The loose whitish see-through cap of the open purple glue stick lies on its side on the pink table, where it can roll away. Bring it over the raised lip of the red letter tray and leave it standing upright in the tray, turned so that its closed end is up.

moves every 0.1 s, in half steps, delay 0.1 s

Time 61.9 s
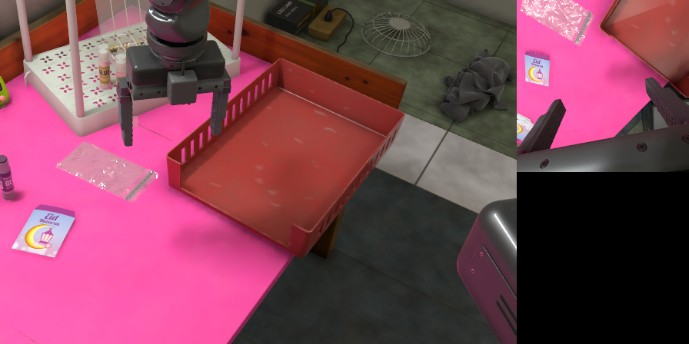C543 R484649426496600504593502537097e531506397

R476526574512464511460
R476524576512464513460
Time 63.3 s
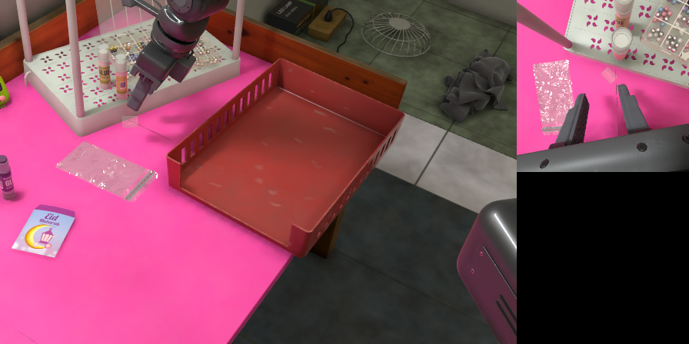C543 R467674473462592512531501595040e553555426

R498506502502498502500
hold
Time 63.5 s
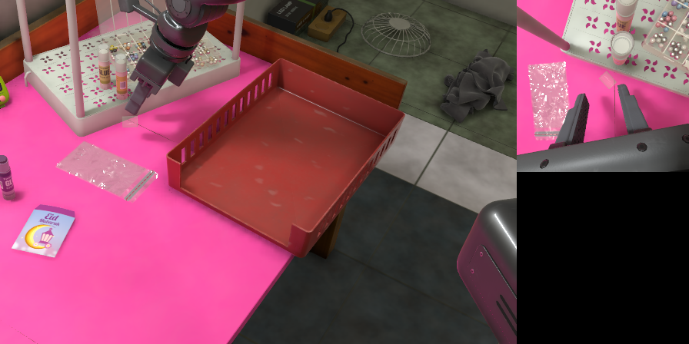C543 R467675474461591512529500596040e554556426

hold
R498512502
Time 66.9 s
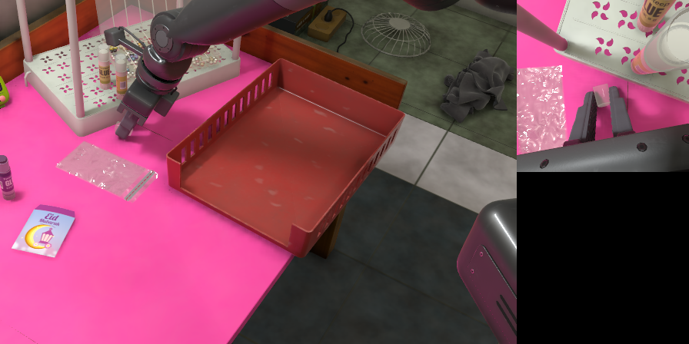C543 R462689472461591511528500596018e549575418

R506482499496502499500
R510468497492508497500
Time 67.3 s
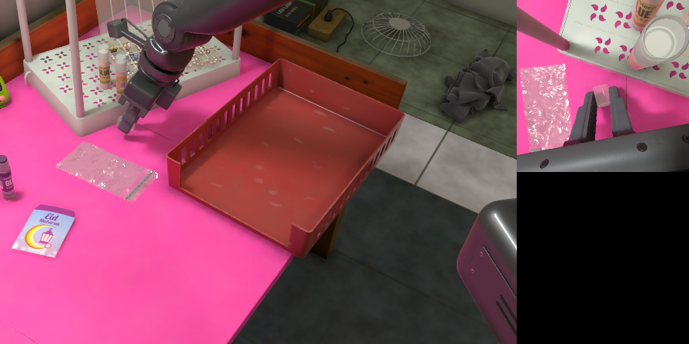C543 R464683471463593508533505594018e550567421

R522462487473522492500
R524462485470524490500
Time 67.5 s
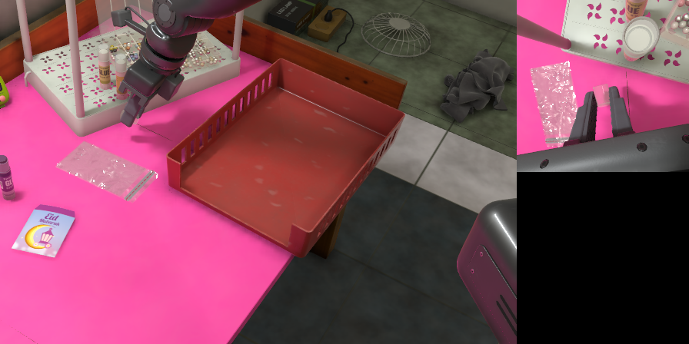C543 R466679470466594502541513590018e551563423

R526464480470526490500e516476516
R528466480470526490500
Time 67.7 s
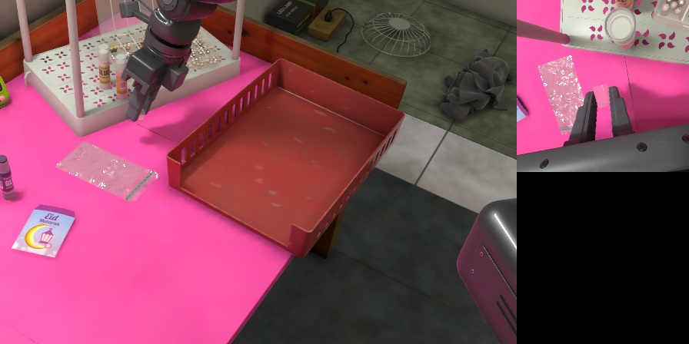C543 R468675468470595494550521584018e553560424

R532470480470526490500
R534472479471524492500
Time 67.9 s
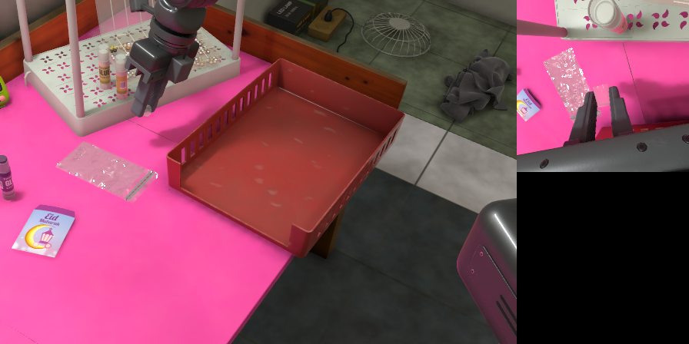C543 R472672466472595487559528576018e555558426

R533474477471524492500
R535478475468526490500
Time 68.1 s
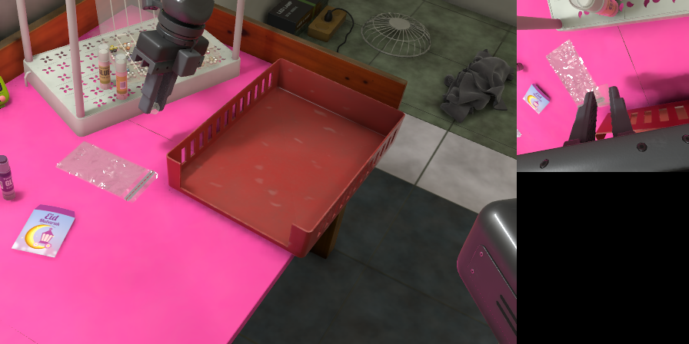C543 R476669464473594480566533567018e557555428

R535478475468526490500
R537480475470524490500
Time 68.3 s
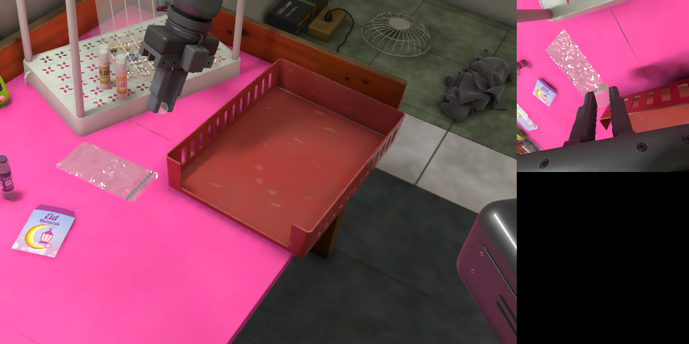C543 R479667461474592471573538556018e560554430

R537484475471524492500
R539488475471526492500
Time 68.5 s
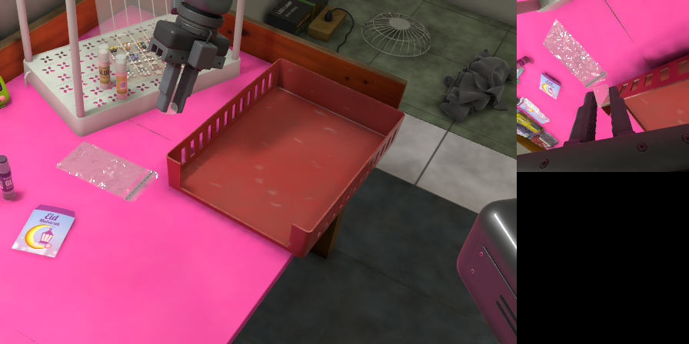C543 R483665458474590464579541545018e563553431

R539488475470526490500
R537490475470524490500
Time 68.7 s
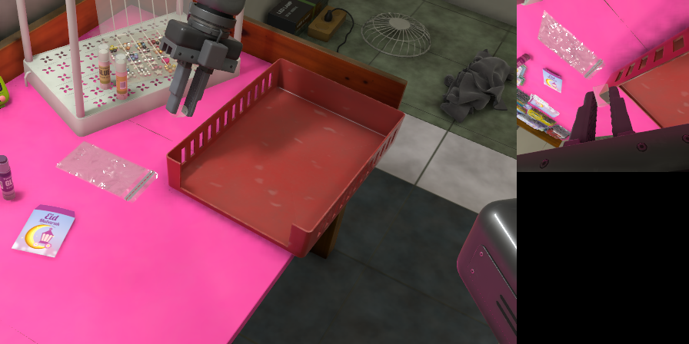C543 R487664455473586457585542533018e566552433

R537494475470524490500
R539496475471526492500
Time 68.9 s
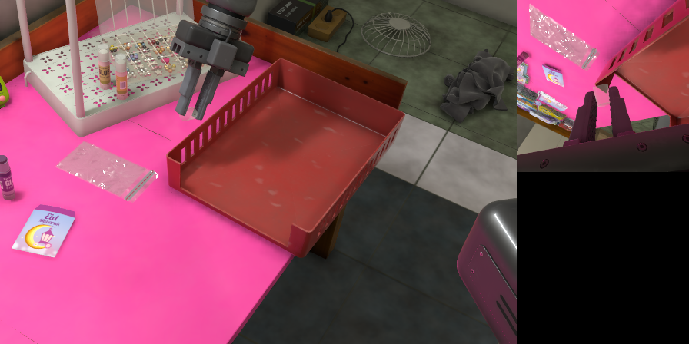C543 R491664453472582451588542520018e570552435

R539498475471526492500
R537500475468524490500
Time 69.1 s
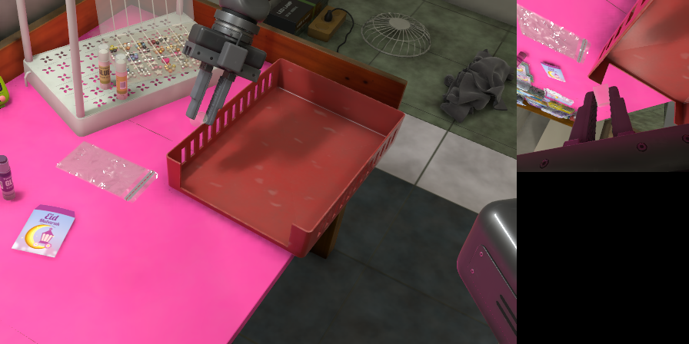C543 R495663450469578445591541507018e574553436

R535504475470524490500
R535508475471524492500
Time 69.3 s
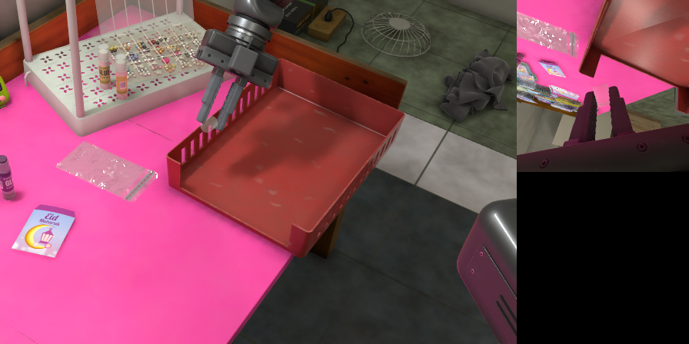C543 R499664447467573439593537495018e577555437

R535510477471526492500
R533512477470526490500
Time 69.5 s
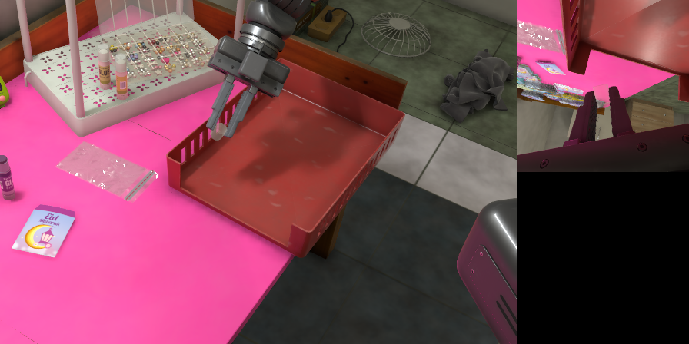C543 R503665445463567435593533482018e581557438

R531514478470526490500
R532518480471524492500
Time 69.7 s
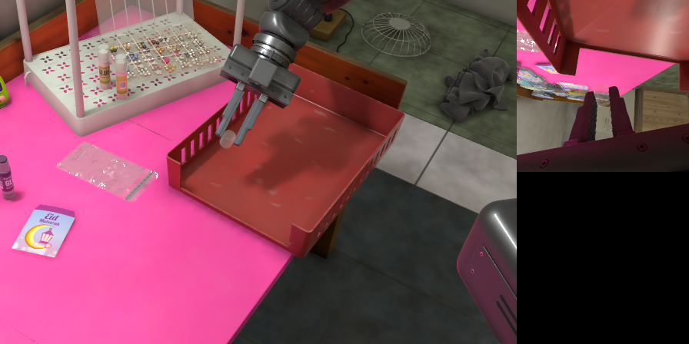C543 R506666443459561432591527470018e585559439

R530522482471524492500
R526526482471526492500
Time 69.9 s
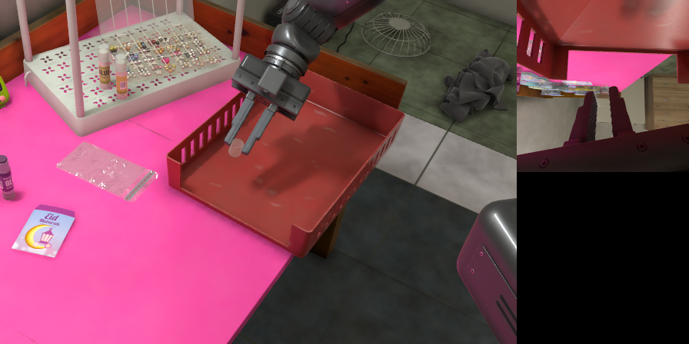C543 R509669441455555429589520459018e589563439

R522528485471526492500
R520536487473524492500
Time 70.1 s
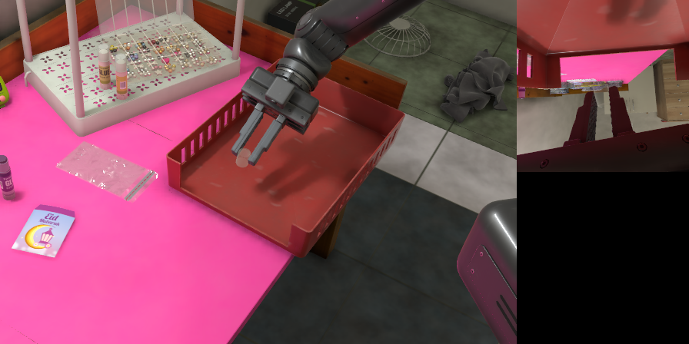C543 R512672439450548429585513449018e592568438

R518542487475522491500
R513538490481516492500
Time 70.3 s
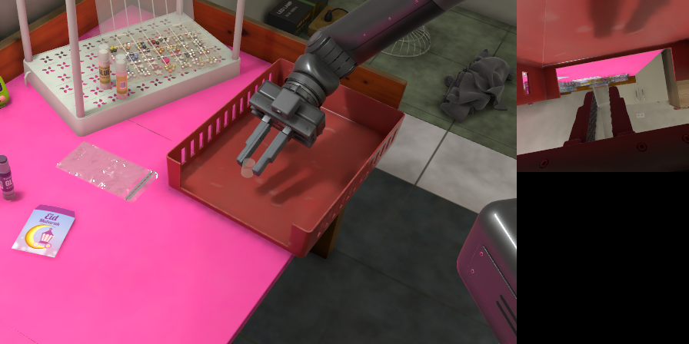C543 R514676438445543428581505441018e594574437

R507530495489510495500
R504516497496506499500
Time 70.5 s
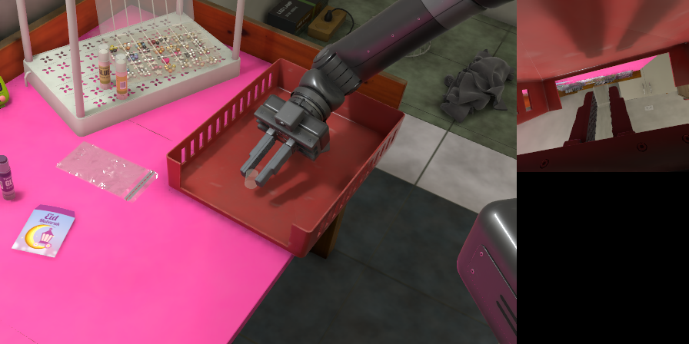C543 R515680437443541429578500438018e594578436

hold
hold
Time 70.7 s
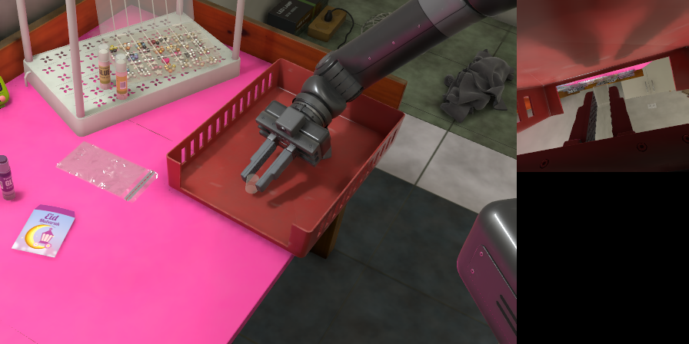C543 R515680437442541429577500437018e595579436

hold
R500508500
R500516498
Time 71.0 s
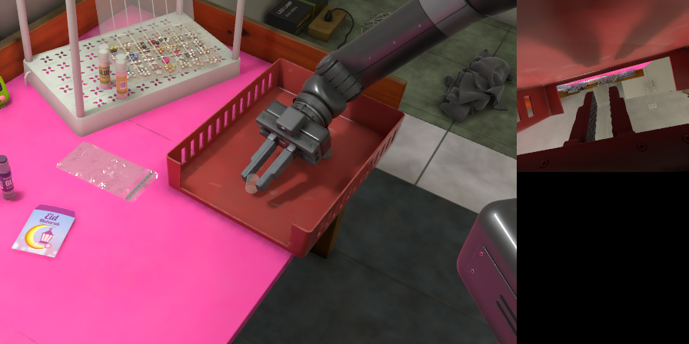C543 R515680437442541429578500437018e595579436

R500520498
R500520498
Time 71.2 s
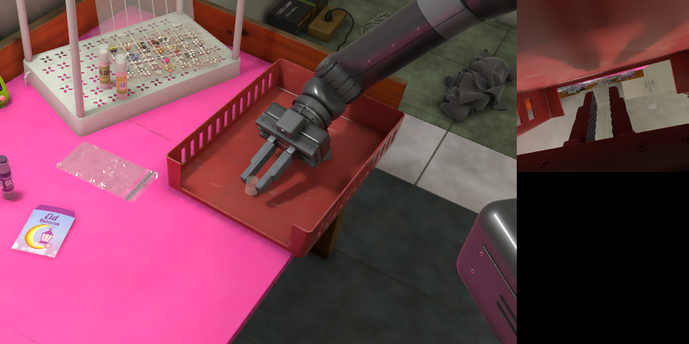C543 R515683437442541429578500437018e594581435

R500516500
R500510500
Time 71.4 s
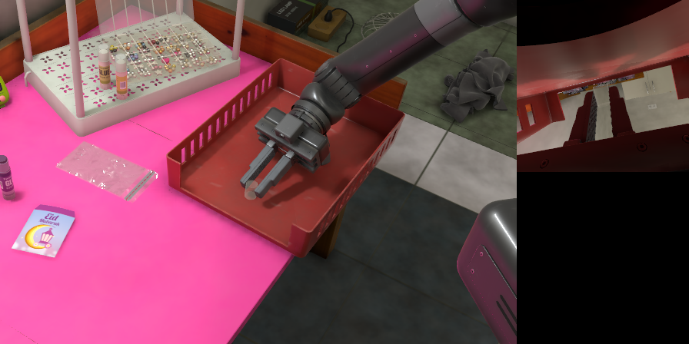C543 R515685437442541429578500437018e593583434

hold
hold
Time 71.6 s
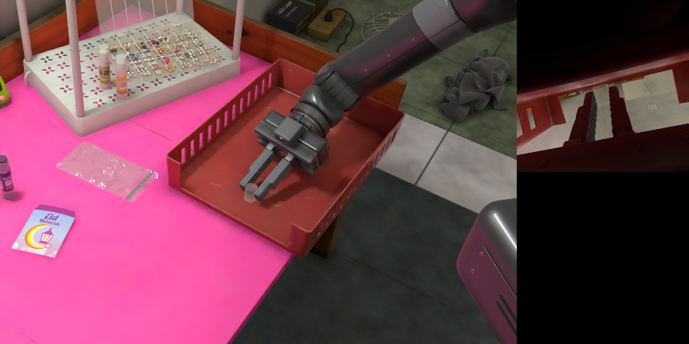C543 R515686437442541429578500437018e593584434

R500500500
hold
R500500500500498500500
R500504500
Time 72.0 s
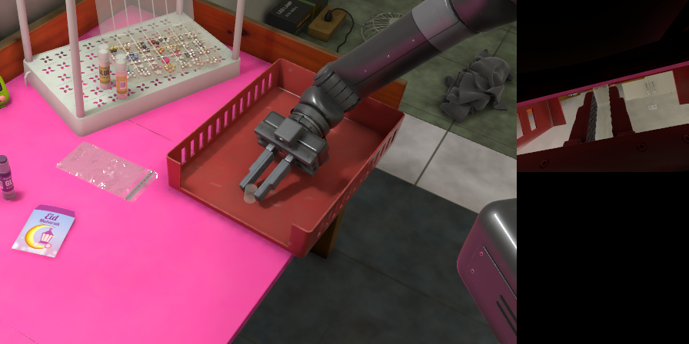C543 R515686437442541429578500437018e593584433

R500506500
R500504500
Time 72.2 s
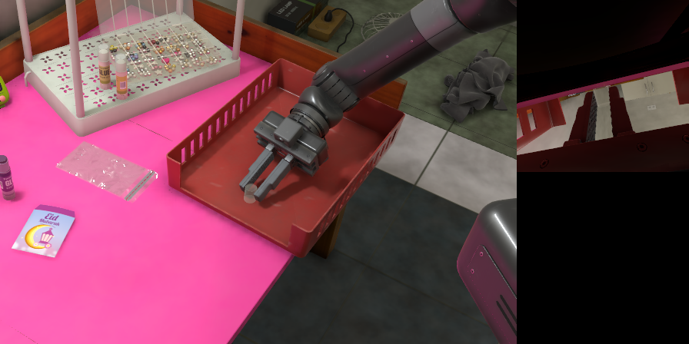C543 R515686437443541429578500438018e592585433

hold
hold
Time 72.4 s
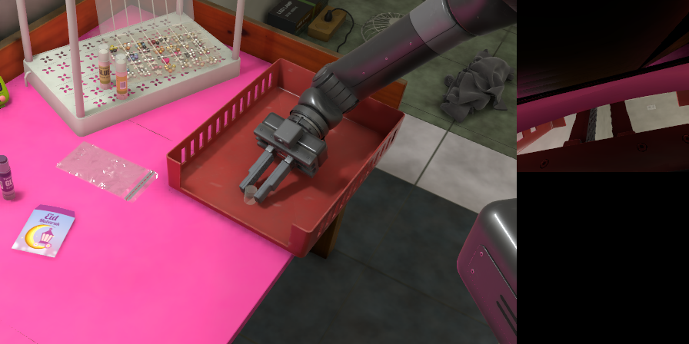C543 R515686437443540429578500438018e592585433

R500502500500500500522
hold
hold
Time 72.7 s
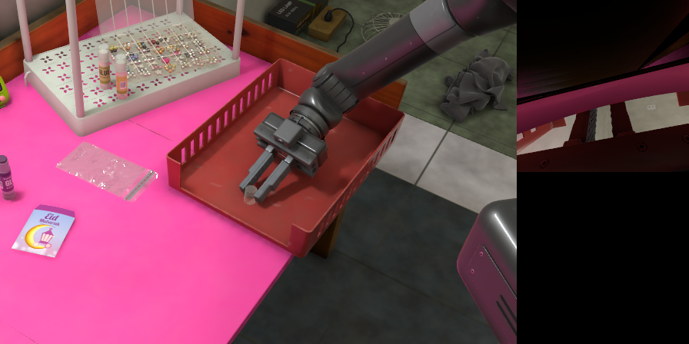C543 R515686437443540428578500438018e592585433

hold
hold
